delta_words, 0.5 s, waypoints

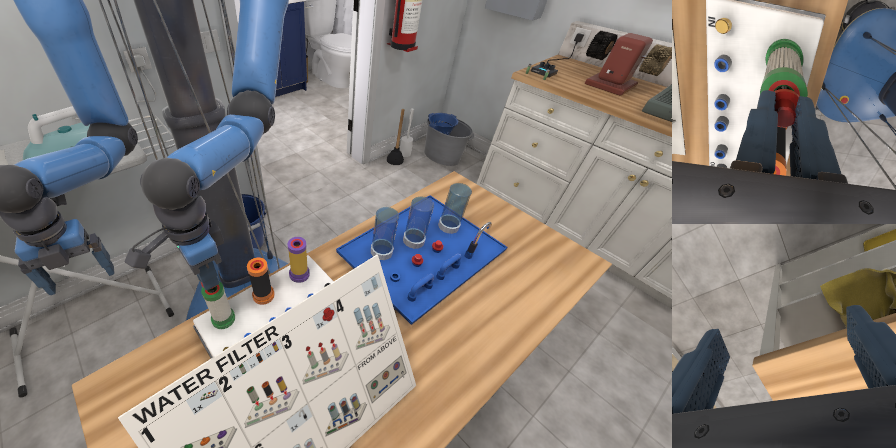R -503 579 435, 0 100 0, 88 0 47, 94. L -234 546 411, 1 100 0, -62 1 79, 16. Base. Camera 727, 1 70 72, 100 -2 0

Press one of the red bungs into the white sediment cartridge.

R right 0 L down 20 tipaway 0 close 16 B500500500
